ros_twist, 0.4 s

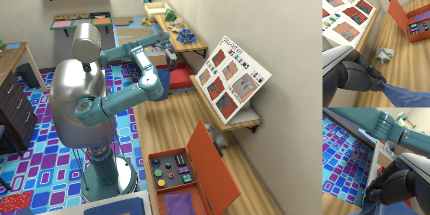R 343 172 336, -2 13 -99, 20 97 12, 0, tips 13 40 125, 21 46 124, 4 48 126. L 557 180 305, -14 -18 -97, -52 85 -8, 0, tips 12 -44 125, 22 -49 125, 2 -48 125. Base. Camera 234 -949 1012, 17 73 -66, 97 -23 0

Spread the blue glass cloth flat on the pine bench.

right_twist: {linear: {x: -0.026, y: 0.065, z: -0.050}, angular: {x: -0.07, y: -0.08, z: 0.47}}
right_gripper: {position: 0.000}
right_thumb: {thumb_x: 0.000, thumb_y: 0.000, thumb_z: 0.000}
right_index: {index_x: 0.000, index_y: 0.000, index_z: 0.000}
right_middle: {middle_x: 0.000, middle_y: 0.000, middle_z: 0.000}
left_twist: {linear: {x: 0.009, y: 0.050, z: 0.005}, angular: {x: 0.29, y: -0.26, z: -0.19}}
left_gripper: {position: 0.000}
left_thumb: {thumb_x: 0.000, thumb_y: 0.000, thumb_z: 0.000}
left_index: {index_x: 0.000, index_y: 0.000, index_z: 0.000}
left_middle: {middle_x: 0.000, middle_y: 0.000, middle_z: 0.000}
cmd_vel: {linear: {x: 0.000, y: 0.000}, angular: {z: 0.000}}
